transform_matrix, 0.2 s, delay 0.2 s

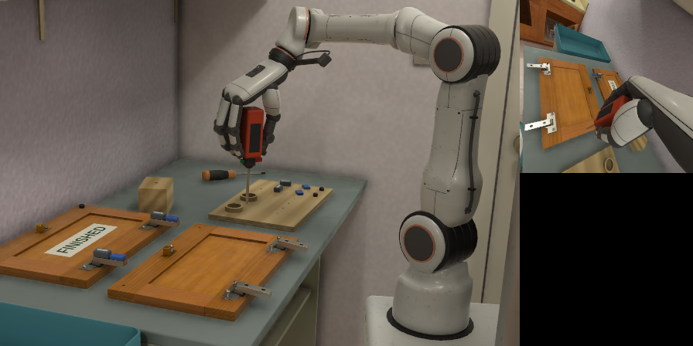R 453 -183 1017, 2 -2 -100, 84 55 1, 36, tips 22 38 177, 30 94 179, 6 95 178, -17 87 173, -40 90 155. Camera 274 1383 1391, 10 -96 -26, -99 -11 3
matrix: -0.550 0.835 0.019 0.453 0.835 0.550 -0.018 -0.183 -0.026 0.006 -1.000 1.017; gripper: 0.036; thumb: 0.022 0.038 0.177; index: 0.030 0.094 0.179; middle: 0.006 0.095 0.178; ring: -0.017 0.087 0.173; little: -0.040 0.090 0.155

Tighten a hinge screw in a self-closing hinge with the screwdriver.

matrix: -0.668 0.744 0.004 0.384 0.744 0.668 -0.012 -0.134 -0.011 -0.005 -1.000 1.013; gripper: 0.021; thumb: 0.025 0.074 0.164; index: 0.029 0.070 0.171; middle: 0.006 0.082 0.174
